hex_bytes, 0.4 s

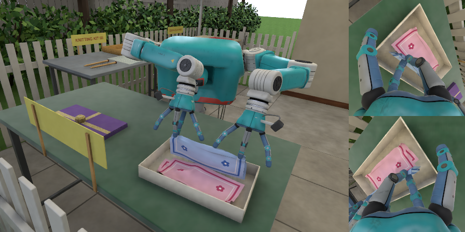R 25 374 636, -17 91 -39, 37 42 83, 0, tips 0 -7 126, 76 0 122, 0 4 127, -85 0 118. L 208 374 531, -25 90 -35, -36 -42 -83, 0, tips 0 5 125, 76 0 122, 0 -8 125, -76 0 122. Base. Camera 1284, 2 44 90, 100 -5 0

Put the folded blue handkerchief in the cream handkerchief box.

8346F2ABC8A480C7FDFF9800800800800800800800800800800800800813907ABF7617E780AFFF800800800800800800800800800800800800800800800
